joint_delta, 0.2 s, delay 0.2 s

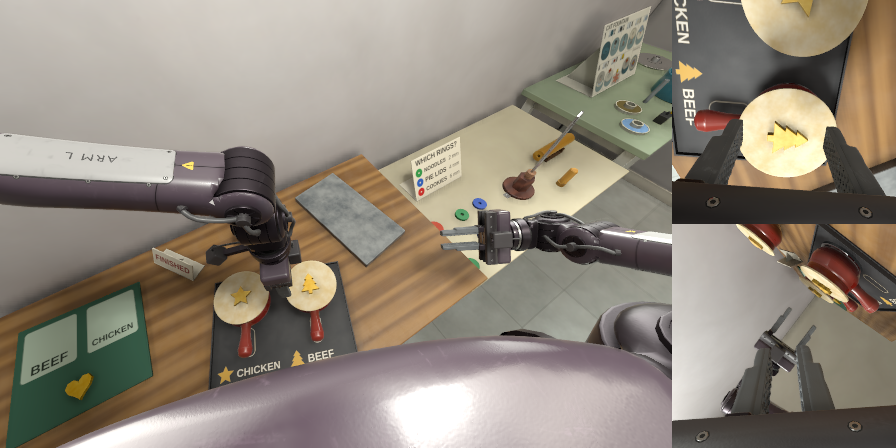R joints 64 94 -112 98 7 70 6, 360 -324 186, 23 96 -16, -74 7 -66, 19. L joints 104 20 -112 117 -69 3 94, 364 38 168, 1 0 -100, 100 -3 1, 64. Torso joints 851. Base. Camera 125 -20 690, 55 -12 -83, -22 -97 0

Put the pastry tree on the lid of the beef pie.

R501499498496504503503500 L594611472597504550477501 B500500500
